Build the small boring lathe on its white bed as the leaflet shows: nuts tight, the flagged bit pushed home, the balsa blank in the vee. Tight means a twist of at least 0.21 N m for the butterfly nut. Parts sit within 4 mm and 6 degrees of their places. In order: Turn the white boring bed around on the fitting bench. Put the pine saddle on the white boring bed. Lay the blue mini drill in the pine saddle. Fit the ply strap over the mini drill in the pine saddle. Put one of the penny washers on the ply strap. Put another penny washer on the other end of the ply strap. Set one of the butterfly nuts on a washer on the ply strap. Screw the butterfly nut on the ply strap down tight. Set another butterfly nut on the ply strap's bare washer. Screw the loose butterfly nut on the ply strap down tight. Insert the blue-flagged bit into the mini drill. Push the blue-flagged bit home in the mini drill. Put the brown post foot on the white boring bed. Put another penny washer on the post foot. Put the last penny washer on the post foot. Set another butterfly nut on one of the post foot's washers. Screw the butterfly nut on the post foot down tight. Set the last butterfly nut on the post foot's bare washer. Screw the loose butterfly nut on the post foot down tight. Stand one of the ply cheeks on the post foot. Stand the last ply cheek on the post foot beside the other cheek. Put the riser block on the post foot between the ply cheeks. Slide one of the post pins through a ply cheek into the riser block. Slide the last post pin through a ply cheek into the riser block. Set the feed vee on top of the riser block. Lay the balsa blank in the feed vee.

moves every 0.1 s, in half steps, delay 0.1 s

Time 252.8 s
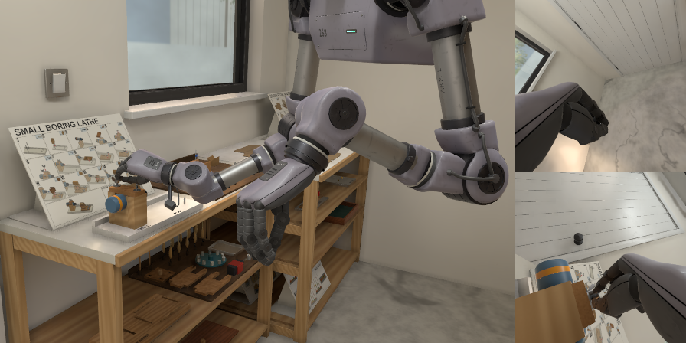C514 R412589558430543558433433468000t515538624i521555625m505545564r488543557l472540552e531554570 L507572406508599485596496528000t515459624i521449625m505450625r489449622l471448609e596551448

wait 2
Rt501507498
hold
Rt501503499i500497499
Rt501500500i500499500
Rt500499500i500501500
Rt500499500
Rt500499500i500501500
Rt500498500i500501500
Rt500496500i500504500
hold
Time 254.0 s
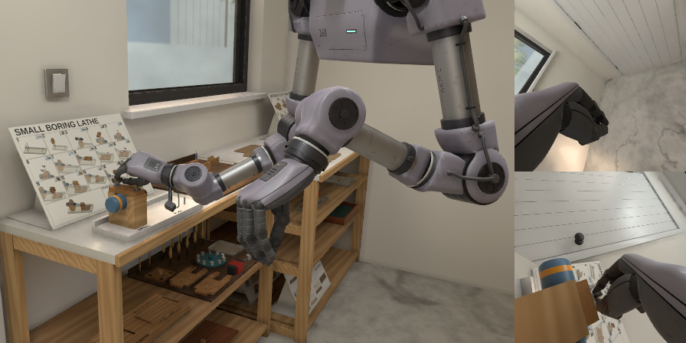C514 R412590558431543558432433468001t515536625i521557625m505545564r488543557l472540552e530554570 L507572406508599485596496528000t515459624i521449625m505450625r489449622l471448609e596551448

Rt500497500m500499503r500499503l500499502
Rm500499506r500498506l500499504
R504490496500504498500m500500506r500498507l500499504
R511474489500508494500m500500506l500499504
